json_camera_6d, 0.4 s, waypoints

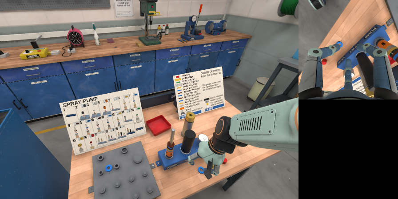R 216 269 566, -11 70 70, -53 -64 56, 48, tips 0 -32 146, 28 16 146, -28 16 147. Base. Camera 669, 0 -78 -62
{"arm": {"position": [0.216, 0.269, 0.566], "rotation": [-0.840, 0.313, -0.443, -0.531, -0.639, 0.557], "gripper": 0.048, "thumb": [0.000, -0.032, 0.146], "index": [0.028, 0.016, 0.146], "middle": [-0.028, 0.016, 0.147]}, "base": [0.000, 0.000, 0.000]}

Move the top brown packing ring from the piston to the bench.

{"arm": {"position": [0.166, 0.227, 0.534], "rotation": [-0.691, 0.443, -0.571, -0.683, -0.658, 0.316], "gripper": 0.048, "thumb": [0.000, -0.032, 0.146], "index": [0.028, 0.017, 0.146], "middle": [-0.028, 0.017, 0.147]}, "base": [0.000, 0.000, 0.000]}
